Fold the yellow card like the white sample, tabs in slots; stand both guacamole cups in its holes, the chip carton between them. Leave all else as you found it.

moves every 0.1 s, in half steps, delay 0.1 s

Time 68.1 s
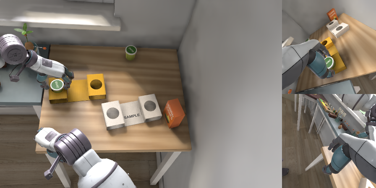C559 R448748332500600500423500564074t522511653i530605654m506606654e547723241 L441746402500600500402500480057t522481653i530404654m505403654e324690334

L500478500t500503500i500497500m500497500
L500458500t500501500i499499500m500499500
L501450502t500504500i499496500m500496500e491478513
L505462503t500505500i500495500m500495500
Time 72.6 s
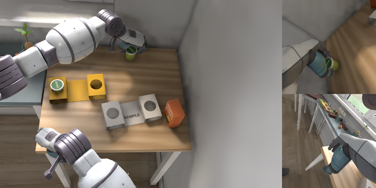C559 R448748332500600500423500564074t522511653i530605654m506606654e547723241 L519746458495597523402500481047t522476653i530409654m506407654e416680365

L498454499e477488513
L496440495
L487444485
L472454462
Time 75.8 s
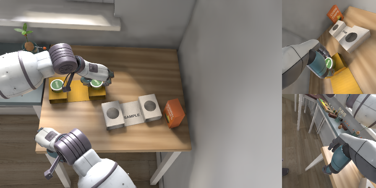C559 R448748332500600500423500564074t522511653i530605654m506606654e547723241 L482745408495597523402500481047t521476653i530409654m506408654e356699346

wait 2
L500502500t500493499i499504499m500502500
Lt500498500i500501500m500501500
Lt500501500i500499500m500499500
hold
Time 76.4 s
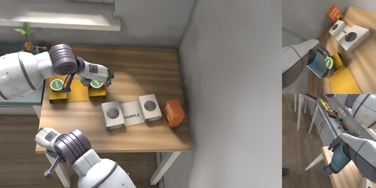C559 R448748332500600500423500564074t522511653i530605654m506606654e547723241 L482746408495597523402500481048t521476653i530409655m506407654e356700346

Lt500501500i500499500m500499500
Lt500501500i500499500m500499500
L500500500t500503500i500497500m500497500
Lt500504500i500496500m500496500
Lt500503500i500496500m500497500
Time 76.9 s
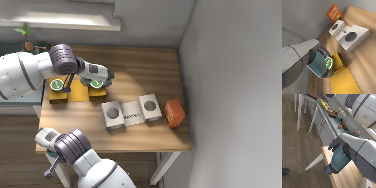C559 R448748332500600500423500564074t522511653i530605654m506606654e547723241 L482746408495597523402500481054t521479653i531406655m506404654e356700346

Lm500499500
Li499499500
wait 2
L500476500t500503500i500496500m500497500
L502450499500502500500t500501500i500498500m500499500
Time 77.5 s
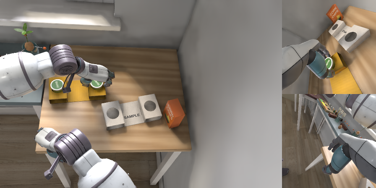C559 R448748332500600500423500564074t522511653i530605654m506606654e547723241 L482746408495597523402500481058t521482653i530403655m506402654e356700346

L508432500502510499500t500504500i500495500m500496500
L519436492502520499500t501507500i500493500m500493500
L545434482501528498500t501510500i500491500m500490500
L569436473501534498500t500511500i500490500m500489500
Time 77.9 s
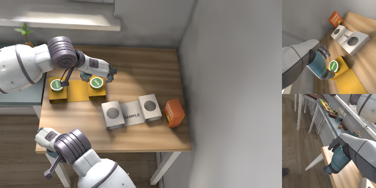C559 R448748332500600500423500564074t522511653i530605654m506606654e547723241 L484734407497597525401500488068t521486653i530397655m506398654e356696350

L586446468502538499500t500511500i500490500m500489500
L592462466502540499500t500511500i500490500m500490500
L587480470501538498500
L577494471501538498500
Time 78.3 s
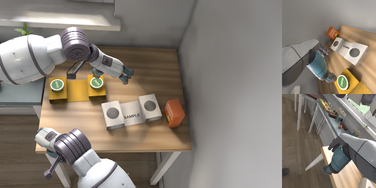C559 R448748332500600500423500564074t522511653i530605654m506606654e547723241 L500723401505596526401501514096t521500653i530384655m506384654e368691358

L571498472501538498500
L573498472501538498500
L573500472502538499500
L574500474502538499500
